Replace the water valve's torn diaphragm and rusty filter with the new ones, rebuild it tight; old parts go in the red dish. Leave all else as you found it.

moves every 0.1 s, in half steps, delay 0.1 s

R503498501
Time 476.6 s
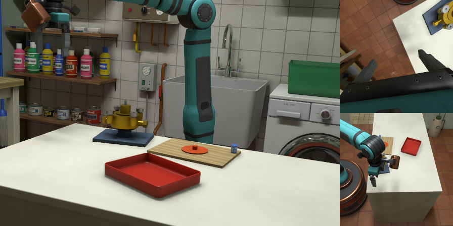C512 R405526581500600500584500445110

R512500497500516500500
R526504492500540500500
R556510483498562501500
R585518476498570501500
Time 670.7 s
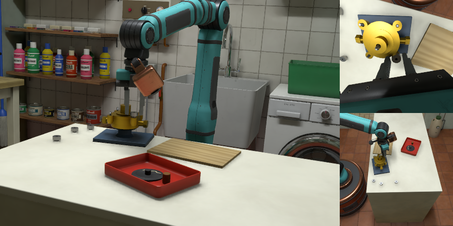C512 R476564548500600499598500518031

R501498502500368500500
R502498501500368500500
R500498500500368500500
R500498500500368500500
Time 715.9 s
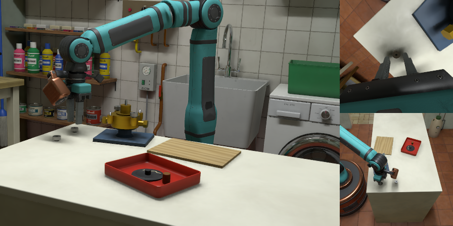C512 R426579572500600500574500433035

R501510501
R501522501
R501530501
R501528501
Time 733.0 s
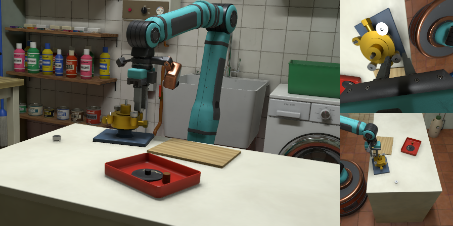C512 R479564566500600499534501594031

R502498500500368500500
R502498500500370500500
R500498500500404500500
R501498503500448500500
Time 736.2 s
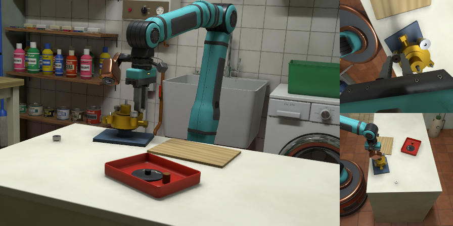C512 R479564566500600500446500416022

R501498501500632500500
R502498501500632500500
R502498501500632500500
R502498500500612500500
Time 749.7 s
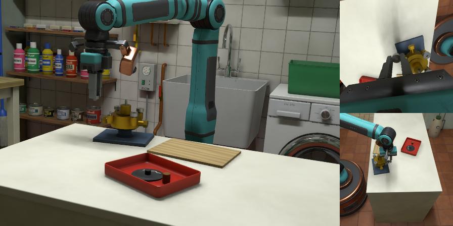C512 R449553550499600500516500599021

R557530512502372498500
R528534506500378498500
R508524503500416500500
R502512501500458500500
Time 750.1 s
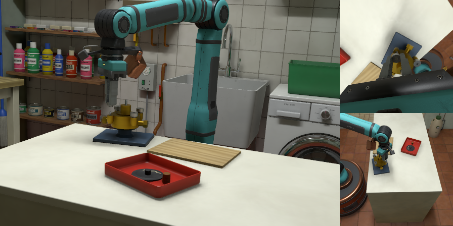C512 R458559551501600500443500582021

R500500503
hold
hold
hold
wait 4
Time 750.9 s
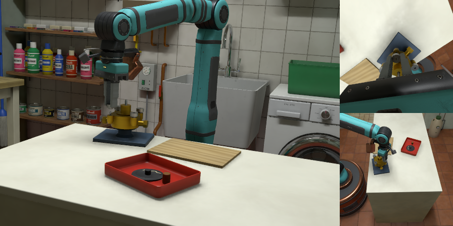C512 R458560552500600500435500576021

R500506503
R500516503
R502522501
R502522501
R502514501
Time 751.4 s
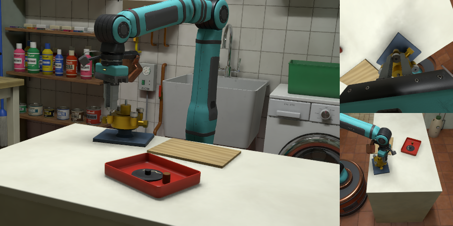C512 R458562552500600500435500576021

hold
hold
R502500501500544500500
R502500501500590500500
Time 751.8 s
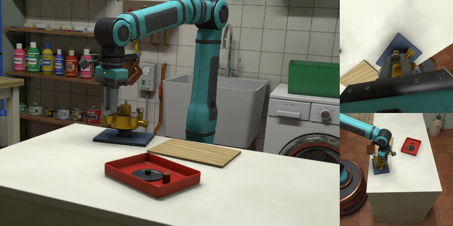C512 R458564552500600500435500576021

R502500501500624500500
R502500501500632500500
R502500501500634500500
R500500502500634500500
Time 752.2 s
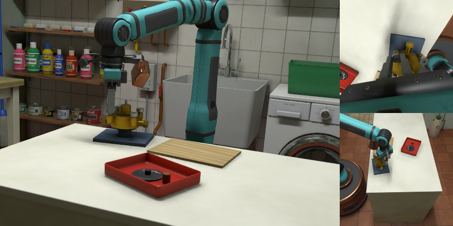C512 R458564552500600500492500600021

R500500502500634500500
R501500502500634500500
R501500502500634500500
R501500501500634500500
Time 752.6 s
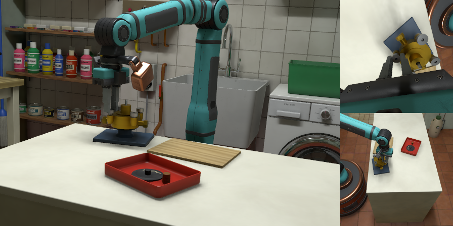C512 R458564552500600500567500574021

R502500501500632500500
R502500501500632500500
R502500502500634500500
R500500502500634500500
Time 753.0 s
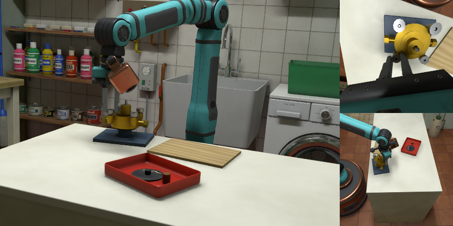C512 R458564552500600500600500502021

R500500502500634500500
R501500502501634502500
R501500502501634502500
R501500501500634500500
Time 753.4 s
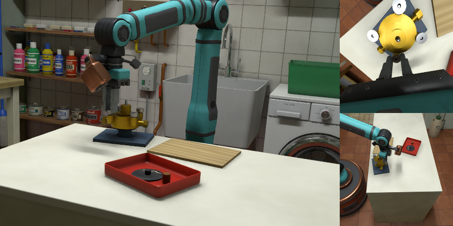C512 R458564552500600500570500429021

R502500501500634500500
R501500503500634500500
R502500502502632500500
R502500502502632500500
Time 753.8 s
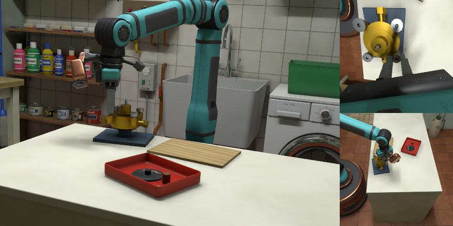C512 R458564552500600500506500400021

R500500502502634500500
R501500502500634500500
R501500502500634500500
R502500501501634498500
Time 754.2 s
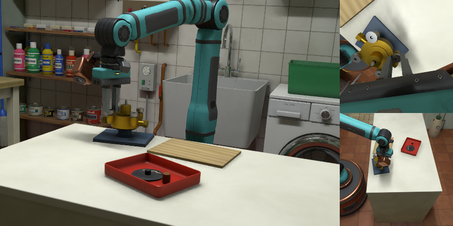C512 R458564552500600500424500434021

R502500501501634498500
R502500501500634500500
R502500502500612500500
R500500502500570500500
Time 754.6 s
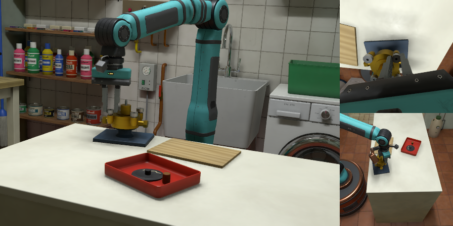C512 R458564552500600500401500510021

hold
hold
hold
R501500502500456500510
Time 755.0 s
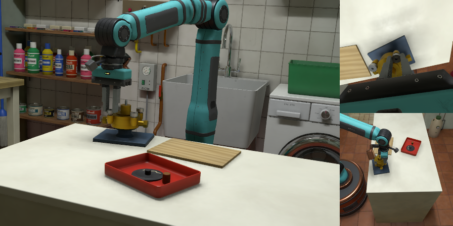C512 R458564552500600500408500539021

R501500502500410500500
R501498502500376500500
R500498502500368500500
R502498502500366500500
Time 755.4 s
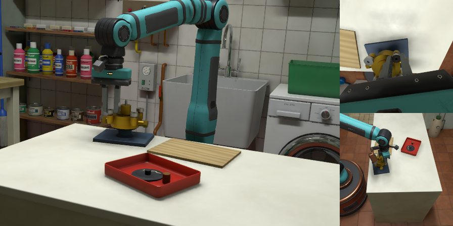C512 R458564552500600500400500499021

R502498500500366500500
R502498501500368500500
R500498500500368500500
R500498503500368500500
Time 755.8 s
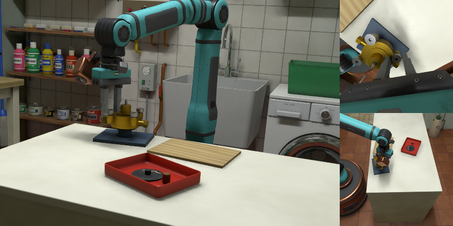C512 R458564552500600500433500426031

R501498502500368500500
R501496502498368501500
R502496502498368500500
R502498502498368500500
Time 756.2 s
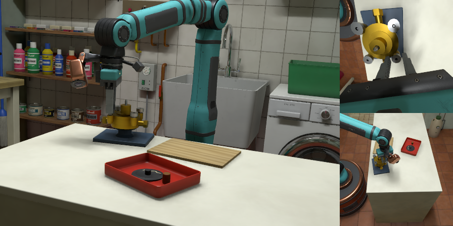C512 R458564552500600501508501400031

R501498502500368500500
R500498500500366500500
R500498500500366500500
R501498502500368500500
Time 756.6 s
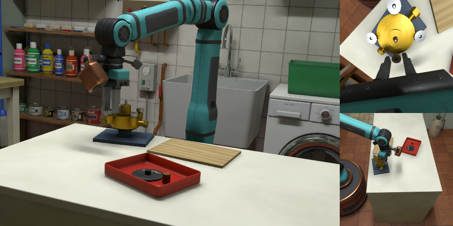C512 R458564552500600500578500438031

R501498502499368498500
R501498502499368498500
R500498502500368498500
R502498502500368500500
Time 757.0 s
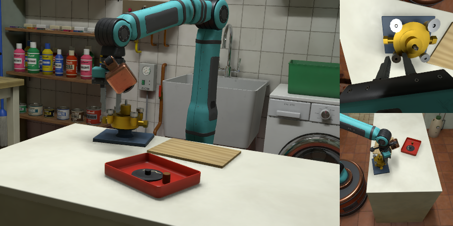C512 R458564552500600500599500515031

R502498501500368500500
R502498501500368500500
R501498501500368500500
R501498502500368500500
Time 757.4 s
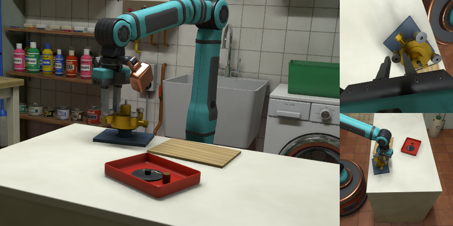C512 R458564552500600500557500582031

R501496502500368500500
R500498500500368500500
R500498500500368500500
R502498500500388500500
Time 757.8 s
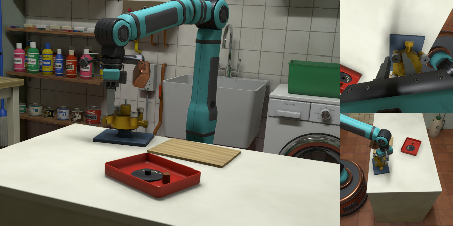C512 R458564552500600500480500598031

R501498503500430500500
hold
hold
hold
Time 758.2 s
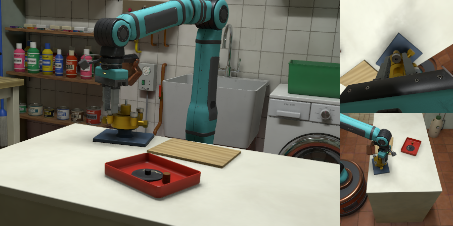C512 R458564552501600500434501575031

R501498501501546501469
R502498501502592501500
R502498501500626500500
R502498501500632500500
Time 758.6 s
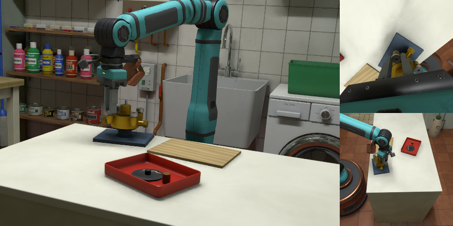C512 R458564552500600500445500584024

R502498501500632500500
R502498500500632500500
R502498500500632500500
R503498501500632500500
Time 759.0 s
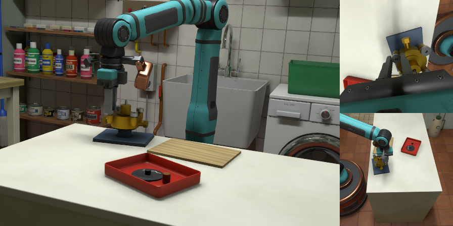C512 R458564552500600500522500598023

R503498501500632500500
R501498501500632500500
R502498501500632500500
R502498501500632500500
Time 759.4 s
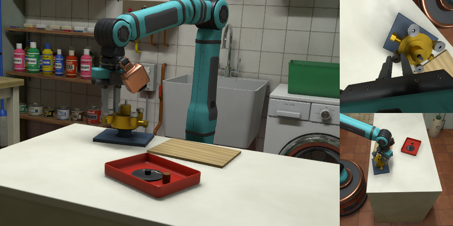C512 R458564552500600500591500542023

R502498500500634500500
R502498500500634500500
R502498500500632500500
R503498501500632500500
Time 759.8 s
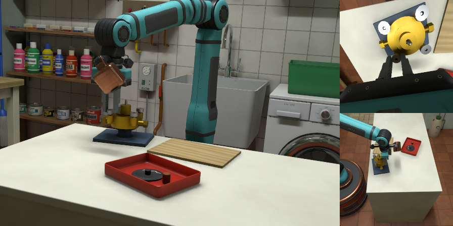C512 R458564552500600500592500462023

R501498502500632500500
R501498501500632500500
R502498501500632500500
R502498501500632500500
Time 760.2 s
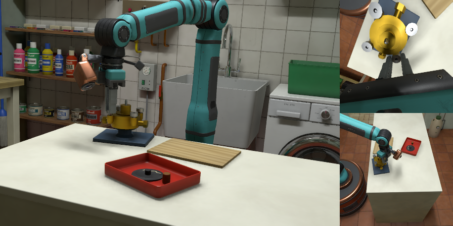C512 R458564552500600500536500407023

R502498500500632500500
R502498500500632500500
R502498501500632500500
R501498502500634500500
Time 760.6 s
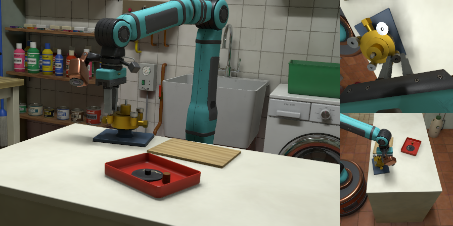C512 R458564552500600500457500410023

R501498502500634500500
R502498501500632500500
R502498501500632500500
R502498501500632500500
